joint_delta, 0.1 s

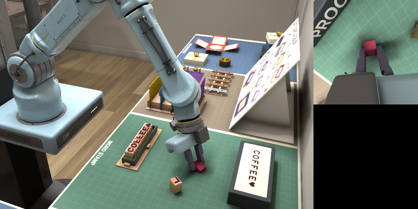R joints 2 42 -6 102 -21 18 34, 643 -94 17, 34 -19 -92, -48 -88 0, 23. Torso joints 461. Camera 761 -715 563, -31 80 -52, 93 36 0

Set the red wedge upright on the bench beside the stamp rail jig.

R500500500500500501500477
